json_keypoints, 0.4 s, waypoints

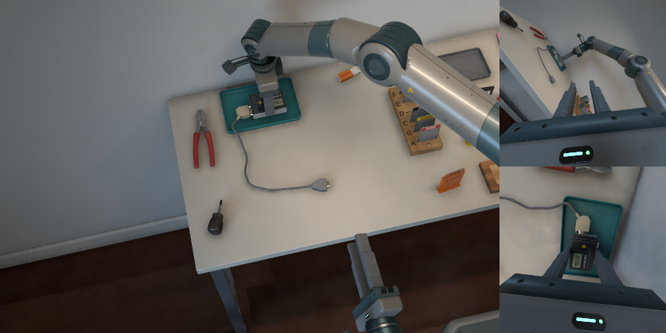R 548 -799 36, 0 -1 -100, -1 -100 1, 59. L 452 -310 177, -1 -100 -2, -31 -1 95, 34. Camera 665 144 1473, -2 -47 -88, -98 20 -8
{"right": {"points": [548.5, -797.0, 156.3, 548.9, -759.0, 35.8, 547.9, -838.4, 36.9]}, "left": {"points": [453.2, -190.3, 179.1, 443.5, -310.7, 202.6, 460.0, -310.0, 151.4]}}

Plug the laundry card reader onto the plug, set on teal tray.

{"right": {"points": [548.6, -796.8, 156.7, 549.2, -748.0, 35.9, 547.9, -849.3, 37.5]}, "left": {"points": [453.2, -190.4, 179.1, 443.4, -310.7, 202.6, 459.9, -310.1, 151.4]}}
